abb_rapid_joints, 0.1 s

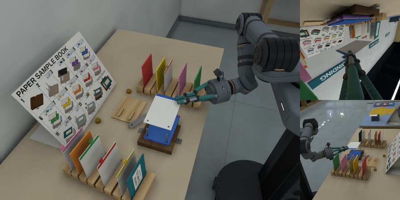R joints -11 96 94 135 52 87 -108, 492 28 137, 90 43 -3, -37 74 -57, 5. Torso joints 850. Base. Camera 514 709 832, 9 -69 -72, -99 -13 0
MoveAbsJ [-11.1,96.1,93.8,135.5,51.8,87.4,-107.7], vmax, fine, tool0;
g_MoveTo 5.4;
Set_torso [849.8];
Set_base [0.0,0.0,0.0];

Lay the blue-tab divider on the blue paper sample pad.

MoveAbsJ [-11.5,95.7,96.0,132.9,53.0,87.9,-107.2], vmax, fine, tool0;
g_MoveTo 0.0;
Set_base [-0.1,0.0,0.0];
